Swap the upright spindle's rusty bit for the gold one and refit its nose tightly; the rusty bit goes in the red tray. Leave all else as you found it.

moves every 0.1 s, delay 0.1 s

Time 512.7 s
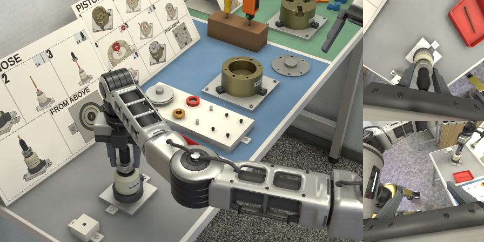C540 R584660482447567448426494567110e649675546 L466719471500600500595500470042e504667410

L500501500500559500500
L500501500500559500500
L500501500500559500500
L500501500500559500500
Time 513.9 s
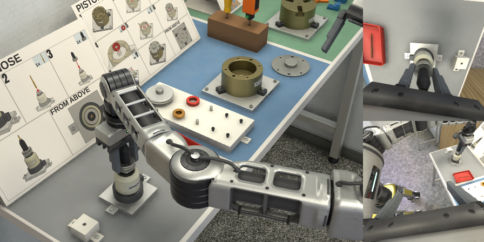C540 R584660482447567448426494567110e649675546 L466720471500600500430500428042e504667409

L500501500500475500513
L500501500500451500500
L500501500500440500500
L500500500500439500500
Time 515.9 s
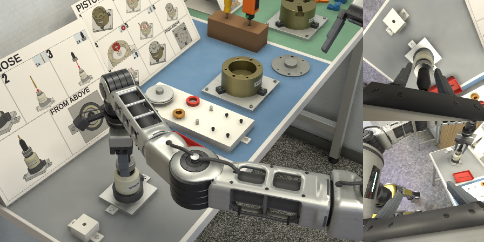C540 R584660482447567448426494567110e649675546 L466720471500600500476500597055e504667409

L500500500500439500500
L500500500500439500500
L500500500500439500500
L500500500500447500475
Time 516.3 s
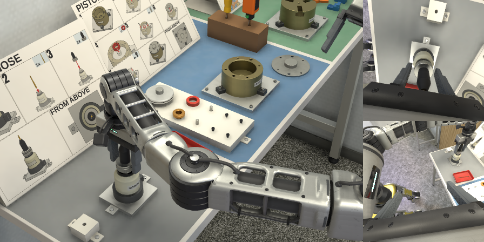C540 R584660483447567448426494567110e649675546 L466720471500600500409499542055e504668409

L500500500500488500500
L500500500500534500500
L500500500500557500500
L500500500500561500500
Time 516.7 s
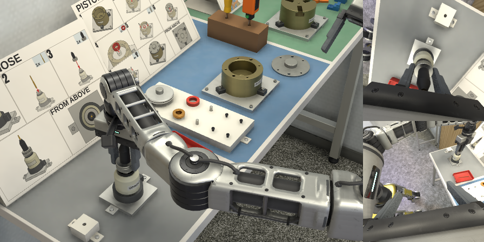C540 R584660482447567448426494567110e649675546 L466720471500600500422499563042e504668409

L500500500500561500500
L500500500500561500500
L501500500500561500500
L501500500500561500500
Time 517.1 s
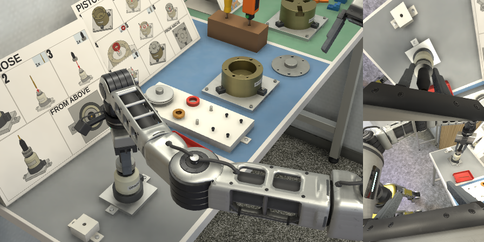C540 R584660483448567448426494567110e649675546 L466720471500600501500499600042e504668409

L501500500500561500500
L500500500500561500500
L500500500500562500500
L500500500500562500500
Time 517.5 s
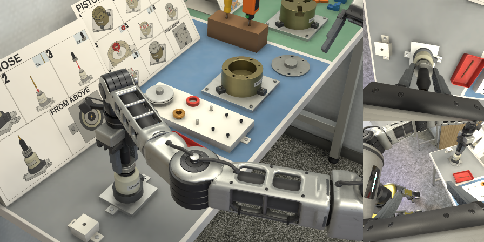C540 R584660482447567448426494567110e649675546 L466720471500600500578499562042e504668410

L500500500500561501500
L500500500500561501500
L500500500500561500500
L500500500500561500500
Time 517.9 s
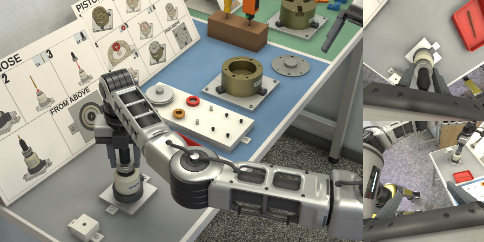C540 R584660482447567448426494567110e649675546 L466720471501600500597499477042e504667410

L500500500500561500500
L500500500500561500500
L500500500500561500500
L500500500501561500500
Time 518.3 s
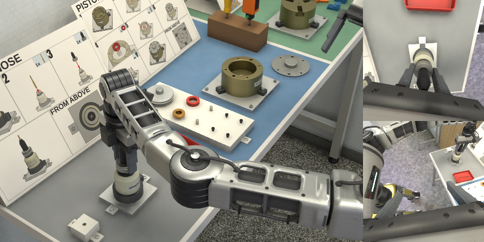C540 R584660482447567448426494567110e649675546 L466720471500600499543499410042e504667410

L500500500501561500500
L500500500500561500500
L500500500500561500500
L500500500501557500500
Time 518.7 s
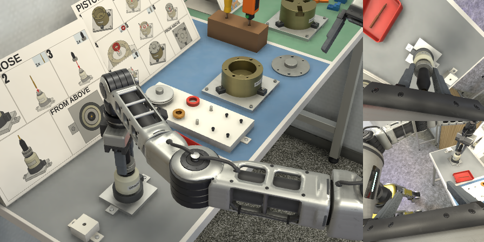C540 R584660482448567448426494567110e649675546 L466720471500600499457499410042e504667410

L500500500500537500500
hold
hold
hold
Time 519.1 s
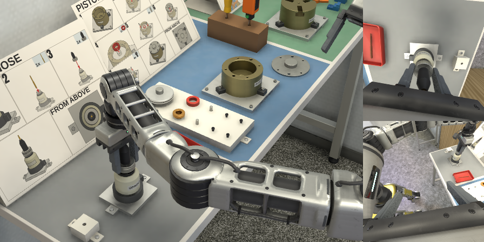C540 R584660482447567448426494567110e649675546 L466720471500600500430499428042e504667410

L500500500500475500513
L500500500500451500500
L500500500500440500500
L500500500501439500500
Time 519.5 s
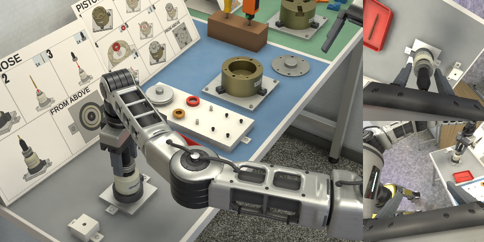C540 R584660482447567448426494567110e649675546 L466720471500600499480499402055e504667410

L500500500501439500500
L500500500500439500500
Re500500500 L501500500500439500500e500497501
L501500500500439500500
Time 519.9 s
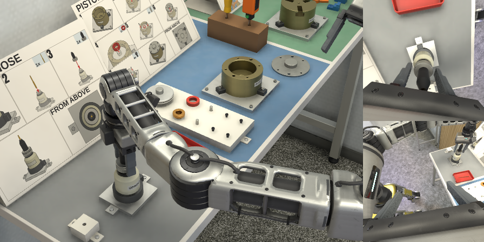C540 R584660483447567448426494567110e649675546 L466720471500600500564500423055e504667410

L500500500500439500500
L499500500500439500500
L500500500500439500500
L500500500500439500500
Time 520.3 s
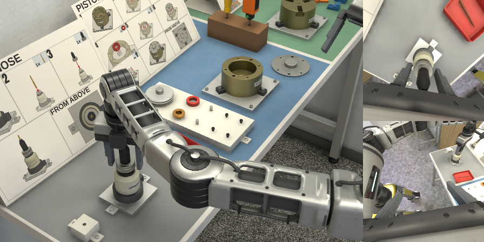C540 R584660483447567448426494567110e649675546 L466720471500600500600500491055e504667410

L500500500500439500500
L500500500500439500500
L500500500500439500500
L500500500500439500500
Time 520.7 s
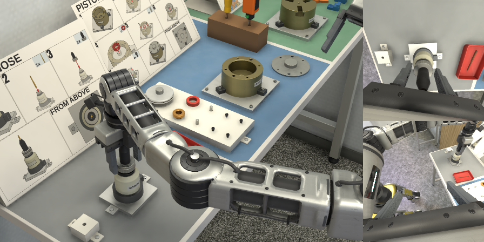C540 R584660482447567448426494567110e649675546 L466720471500600500561500579055e504668409

L500500500500439500500
L500500500500439500500
L500500500500439500500
L500500500500439500500
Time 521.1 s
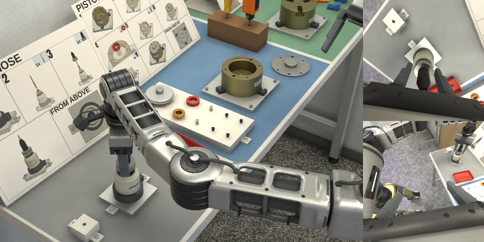C540 R584660482447567448426494567110e649675546 L466720471500600500476500597055e504668409

L500500500500439500500
L500500500500439500500
L500499500500439500500
L500499500500447500475
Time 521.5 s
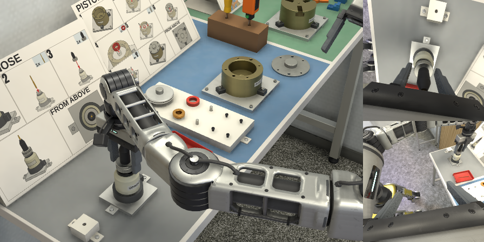C540 R584660482447567448426494567110e649675546 L466720471500600500409500542055e504668409

L500500500500488500500
L500501500500534500500
L500501500500557500500
L500501500500561500500
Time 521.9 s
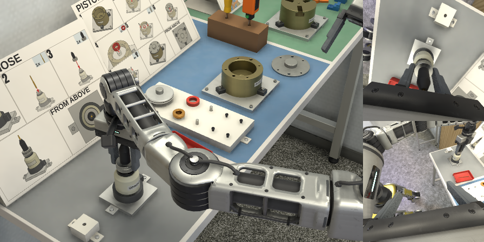C540 R584660482447567448426494567110e649675546 L466720471500600500422500563042e504668409

L500501500500561500500
L500501500500561500500
L500501500500561500500
L500501500500561500500
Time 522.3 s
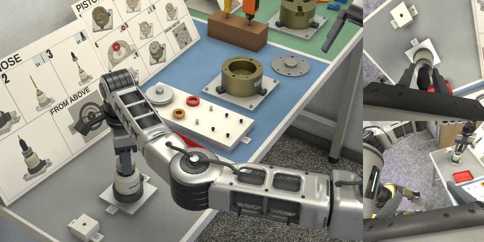C540 R584660482447567448426494567110e649675546 L466720471500600500500500600043e504668409

L500501500500561500500
L500501500500561500500
L500501500500561501500
L500501500500561501500
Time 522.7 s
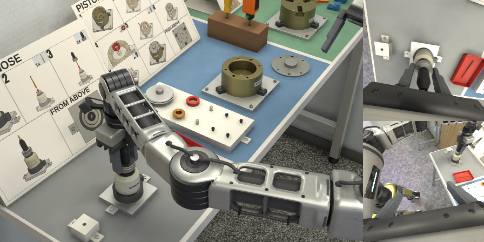C540 R584660482447567448426494567110e649675546 L466720471500600500578500562043e504668409

L500501500500562500500
L500501500500562500500
L500501500500561500500
L500501500500561500500
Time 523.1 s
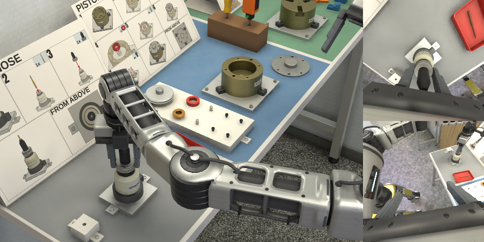C540 R584660482447567448426494567110e649675546 L466720471501600500597499477043e504668410

L500501500500561500500
L500501500500561500500
L500501500500561500500
L500501500500561500500
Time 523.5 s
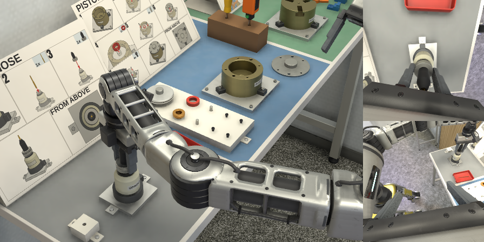C540 R584660482447567448426494567110e649675546 L466720471500600500543499410043e504668410

L500501500500561500500
L500501500500561500500
L500501500501561500500
L500501500501557500500
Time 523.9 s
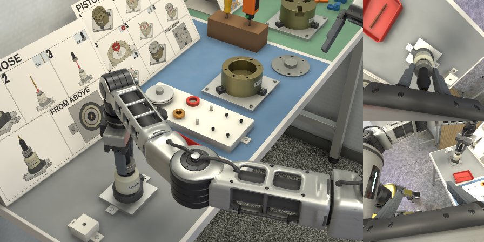C540 R584660482447567448426494567110e649675546 L466720471500600499457500410043e504667410

L500501500500537500500
hold
hold
hold
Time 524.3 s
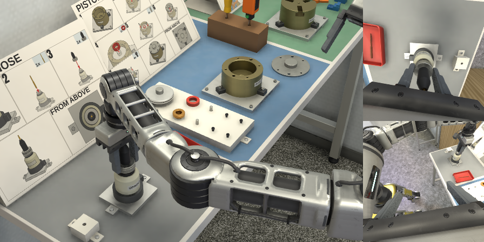C540 R584660482447567448426494567110e649675546 L466720471500600499430499428043e504667410

L500500500500475500512
L500500500500450500500
L500500500501440500500
L500500500501439500500
